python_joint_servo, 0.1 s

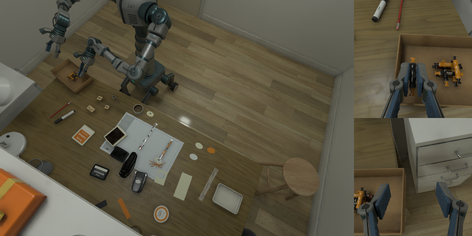R joints 52 58 -52 124 29 -71 -122, 571 -265 128, 78 2 -63, 2 -100 -1, 70. L joints 65 13 -79 108 9 -97 -99, 547 -33 90, 79 1 -61, 2 -100 0, 10. Torso joints 277. Base. Camera 767 855 1099, -35 -20 -92, -63 78 8
right.servo_j([0.905, 1.012, -0.902, 2.160, 0.503, -1.245, -2.122])
right.gripper.move(0.070)
left.servo_j([1.142, 0.224, -1.378, 1.878, 0.165, -1.690, -1.732])
left.gripper.move(0.010)
torso.move(0.277)
base.move(0.000, 0.000, 0.000)

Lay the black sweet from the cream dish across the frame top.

right.servo_j([0.906, 1.010, -0.903, 2.159, 0.501, -1.247, -2.121])
left.servo_j([1.145, 0.212, -1.378, 1.861, 0.165, -1.685, -1.733])
left.gripper.move(0.008)
